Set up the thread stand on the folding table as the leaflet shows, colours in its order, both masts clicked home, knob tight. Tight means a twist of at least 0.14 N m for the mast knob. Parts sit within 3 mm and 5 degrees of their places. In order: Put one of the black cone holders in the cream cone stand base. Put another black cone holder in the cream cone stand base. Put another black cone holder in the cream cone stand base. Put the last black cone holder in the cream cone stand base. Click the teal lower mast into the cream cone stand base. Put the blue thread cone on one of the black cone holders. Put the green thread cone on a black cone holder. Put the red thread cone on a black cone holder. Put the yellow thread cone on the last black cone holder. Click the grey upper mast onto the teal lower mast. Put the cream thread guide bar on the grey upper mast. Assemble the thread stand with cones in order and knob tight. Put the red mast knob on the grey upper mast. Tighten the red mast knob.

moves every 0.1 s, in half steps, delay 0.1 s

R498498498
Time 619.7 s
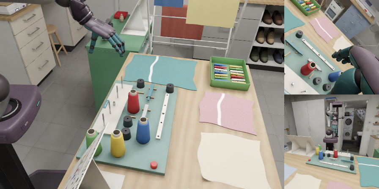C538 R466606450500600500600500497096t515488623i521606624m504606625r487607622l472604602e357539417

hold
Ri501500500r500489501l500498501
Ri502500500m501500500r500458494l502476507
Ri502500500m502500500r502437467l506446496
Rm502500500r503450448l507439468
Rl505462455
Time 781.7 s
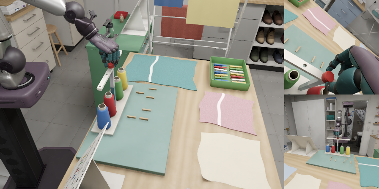C538 R468624457502600499598498478010t512529625i518562626m507545570r490541563l478541556e358539467

Ri500483494
Rt501499499i499503500
Rt499496499i500505500
Rt498496500i501505500
Rt493499500i506502500
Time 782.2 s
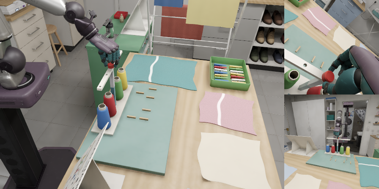C538 R468624457502600499598498478016t515525624i516567625m507545570r490541563l478541556e358539467

Rt488502500i511498500
Rt485507500i513494500
Rt490508500i510493500
Rt499510500i502491499
Rt509514498i494486496
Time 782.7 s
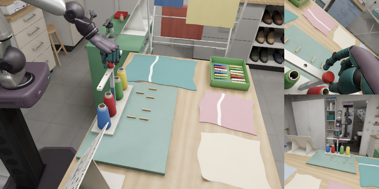C538 R468624457502600499598498478005t499533625i531560625m507545570r490541563l478541556e358539467

Rt513517497i491483494
Rt515511499i493487496
Rt515510499
Rt515512498i494487495
Rt514514496i494486494
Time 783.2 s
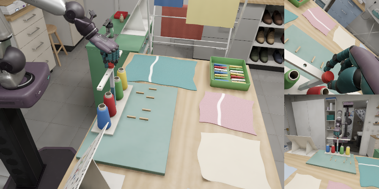C538 R468624457502600499598498478005t505532626i526560626m507545570r490541563l478541556e358539467

Rt514515495i494485493
Rt513517494i495485493
Rt512518493i495484493
Rt511519493
Ri499483494
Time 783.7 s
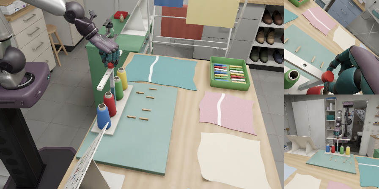C538 R468624457502600499598498478010t514528625i517563626m507545570r490541563l478541556e358539467

Rt501500499i498502500
Rt500497499i499505500
Rt500496500i500505500
Rt496498500i504503500
Rt490501500i509500500
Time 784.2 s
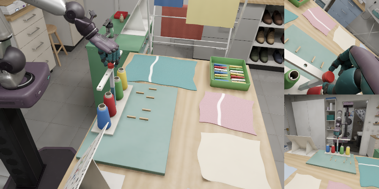C538 R468624457502600499598498478017t514525625i516568626m507545570r490541563l478541556e358539467

Rt486505500i513495500
Rt487507500i512493500
Rt495509500i505492499
Rt505513499i497488497
Rt513517498i492484495
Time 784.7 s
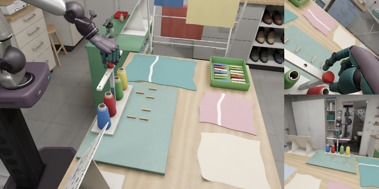C538 R468624457502600499598498478002t500534625i529558625m507545570r490541563l478541556e358539467

Rt516511499
hold
Rt515511498i494487495
Rt514513496i493487494
Ri493486494
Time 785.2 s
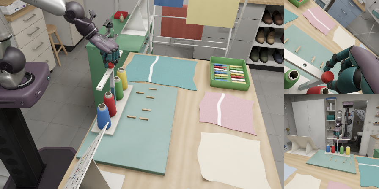C538 R468624457502600499598498478005t505532625i526559626m507545570r490541563l478541556e358539467

Rt514516495i493485494
Rt514517494
Rt514519494i496484494
hold
Rt506500500i496502500
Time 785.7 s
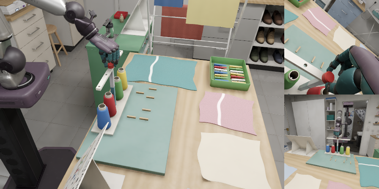C538 R468624457502600499598498479010t510529625i518562626m507545570r490541563l478541556e358539467

Rt505498500i497504500
Rt506496500i498506500
Rt501497499i501504499
Rt494500500i507501500
Rt487504500i512497500
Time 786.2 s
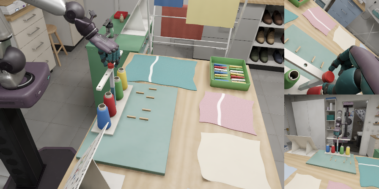C538 R468624457502600499598498478017t512525624i518568626m507545570r490541563l478541556e358539467

Rt486507500i513493500
Rt491508500i508492500
Rt501511499i500490498
Rt510515498i493485496
Rt514517497i492483494
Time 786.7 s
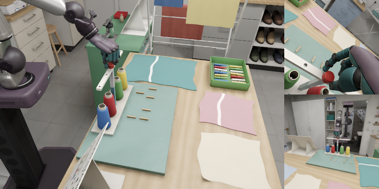C538 R468624457502600499598498478001t501535625i529558625m507545570r490541563l478541556e358539467

Rt515510499i493487496
Ri494488495
Rt515511497i493487494
Rt516513496
Ri494487494
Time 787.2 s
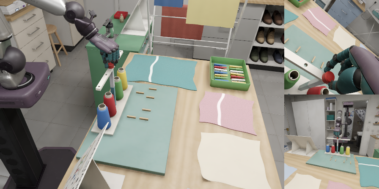C538 R468624457502600500598498479004t502533624i525559626m507545570r490541563l478541556e358539467

Rt517515495i494486494
Rt517516495
Ri496485494
Rt517519495
Rt511498501i496504500
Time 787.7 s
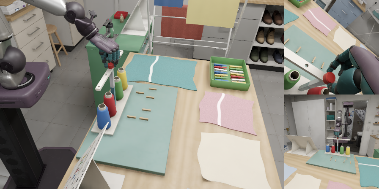C538 R469624458502600499598498479008t505530624i517561625m507545570r490541563l478541556e358539467

Rt510495500i498507500
Ri500506500
Rt499498500i505503500
Rt490501500i510499500
Rt486506500i514495500
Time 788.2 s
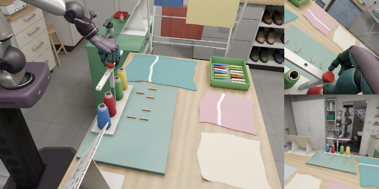C538 R468624457502600499598498478016t510525624i520567626m507545570r490541563l478541556e358539467

Rt488507500i511493500
Rt497510500i504491499
Rt507514499i495487497
Rt513517498i491483495
Rt516511499i493487496
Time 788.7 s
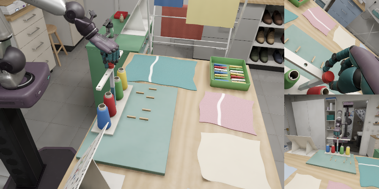C538 R468624457502600499598498478001t501535624i528558625m507545570r490541563l478541556e358539467

hold
Rt516512498i494487495
Rt515513497i493486494
Rt516514495i493486493
hold
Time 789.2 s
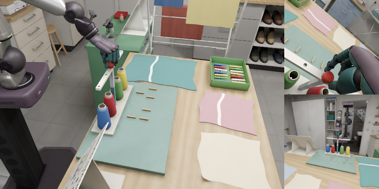C538 R468624457502600499598498479004t502533624i523560626m507545570r490541563l478541556e358539467

Rt517515495i496485494
Rt517516495i496485494
Rt518517495
Rt512515495
Rt510506498i500493497
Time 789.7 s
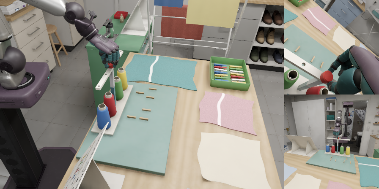C538 R468624456502600499598498478004t507534623i515561625m507545570r490541563l478541556e358539467

Rt508494501i500504500
Rt508491502i500508501
Rt507493501
hold
hold
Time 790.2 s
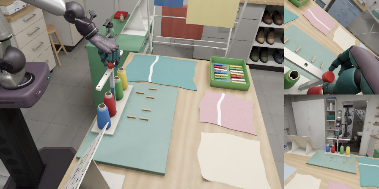C538 R468624458502600499598498478017t515525624i516568626m507545570r490541563l478541556e358539467

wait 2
Rm499499504r500500502l500499501
Rl500498503
Rt500497500i499503499m499499504r500500502
Rt500495500i499506499r500500502l500500502
Rm500500501
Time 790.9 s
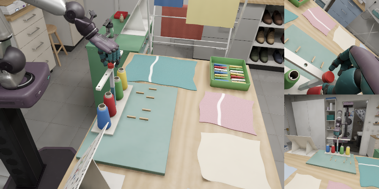C538 R468624457502600499598498478020t515522624i515571625m506543574r490541565l478539559e358539467

Ri500503500
Rl501500500
R498484498
R498466498t500497500i500502500
R494442501
R488426501t500496500i500504500
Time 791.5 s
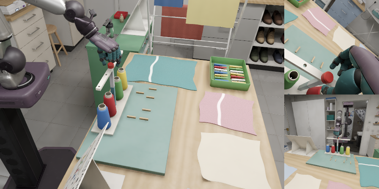C538 R468621457502600499598498478026t515518624i515575625m506544574r490541566l479539560e356539467

R484424502t500497500
R480432502t501496500i500503500
R480446502t501496500i500504500
R478458502t500497500
R480466502t500496500i500504500
